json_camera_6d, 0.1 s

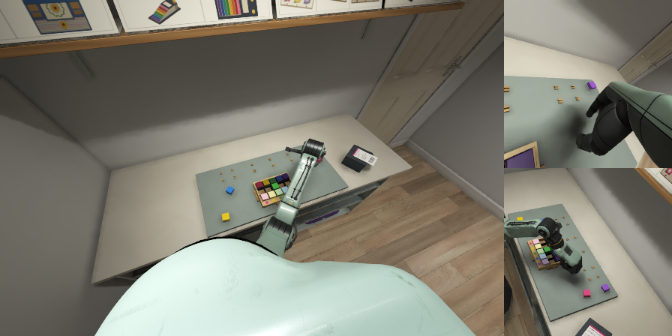R 280 -22 898, 1 62 79, 49 -69 54, 25, tips 19 26 148, 19 87 150, 8 52 90, -13 49 79. Base. Camera 787, 0 -61 -79
{"arm": {"position": [0.280, -0.022, 0.898], "rotation": [-0.872, -0.381, 0.307, 0.489, -0.689, 0.535], "gripper": 0.025, "thumb": [0.019, 0.026, 0.148], "index": [0.019, 0.087, 0.150], "middle": [0.008, 0.052, 0.090], "ring": [-0.013, 0.049, 0.079]}, "base": [0.000, 0.000, 0.000]}

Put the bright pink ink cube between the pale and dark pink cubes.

{"arm": {"position": [0.315, -0.041, 0.915], "rotation": [-0.938, -0.270, 0.217, 0.347, -0.745, 0.569], "gripper": 0.025, "thumb": [0.019, 0.025, 0.148], "index": [0.019, 0.088, 0.150], "middle": [0.008, 0.052, 0.090], "ring": [-0.013, 0.049, 0.079]}, "base": [0.000, 0.000, 0.000]}
